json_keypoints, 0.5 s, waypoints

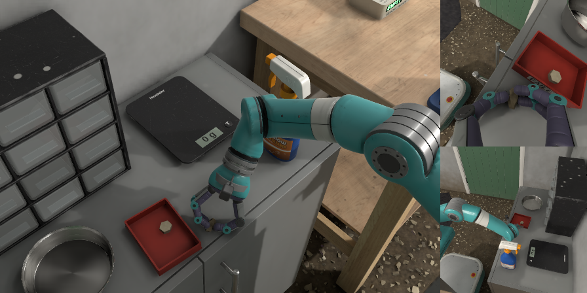R 248 -470 6, 65 13 -75, 46 -85 25, 9, tips 0 -14 109, 10 7 109, -10 12 110. Camera 533 -152 764, -44 -45 -77, -73 68 2
{"arm": {"points": [169.7, -485.1, 95.4, 241.5, -457.3, 2.3, 254.6, -481.9, 9.5], "thumb": [0.0, -13.8, 108.6], "index": [9.7, 7.1, 109.3], "middle": [-9.7, 11.6, 109.7]}}

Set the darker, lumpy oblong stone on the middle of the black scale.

{"arm": {"points": [169.8, -485.2, 93.0, 243.6, -460.9, 1.0, 252.8, -478.0, 6.0], "thumb": [0.0, -8.1, 105.4], "index": [9.7, 3.8, 106.9], "middle": [-9.7, 5.0, 106.2]}}
